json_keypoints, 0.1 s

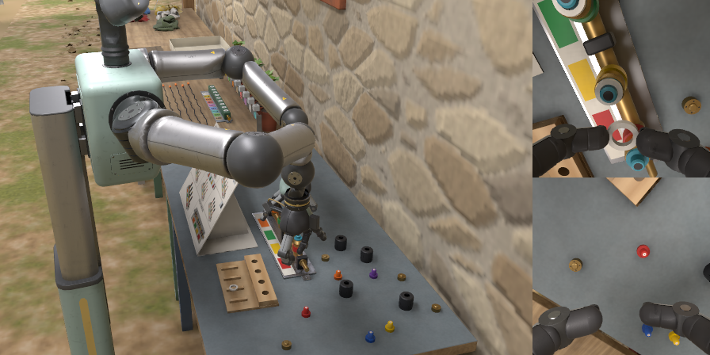R 392 -343 200, 0 -1 -100, 79 61 -1, 25, tips 0 -22 129, 23 102 129, 0 20 131, -23 103 129. L 511 -46 121, -1 2 -100, 87 -50 -2, 18, tips 0 20 128, 23 -90 138, 0 -16 130, -23 -90 138. Base. Camera -68 -1409 1006, 30 84 -45, 94 -34 0
{"right": {"points": [392.4, -341.7, 319.7, 374.2, -356.4, 199.9, 409.9, -328.8, 199.5], "thumb": [0.0, -22.4, 128.9], "index": [23.0, 102.3, 129.1], "middle": [0.0, 20.4, 130.7], "ring": [-23.0, 102.6, 129.0]}, "left": {"points": [513.0, -48.3, 241.4, 527.8, -55.5, 121.0, 494.9, -36.6, 121.8], "thumb": [0.0, 19.7, 128.5], "index": [23.0, -89.8, 138.3], "middle": [0.0, -16.0, 130.1], "ring": [-23.0, -89.9, 138.3]}, "base": [0.0, 0.0, 0.000]}

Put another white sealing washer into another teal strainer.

{"right": {"points": [392.2, -341.6, 319.6, 373.9, -356.2, 199.7, 409.7, -328.7, 199.4], "thumb": [0.0, -22.7, 129.0], "index": [23.0, 102.0, 129.4], "middle": [0.0, 21.0, 130.7], "ring": [-23.0, 102.1, 129.1]}, "left": {"points": [521.1, -10.4, 243.5, 529.2, -14.0, 123.2, 509.5, -2.1, 123.8], "thumb": [0.0, 17.0, 127.4], "index": [23.0, -89.9, 138.3], "middle": [0.0, -13.7, 129.0], "ring": [-23.0, -89.9, 138.2]}}
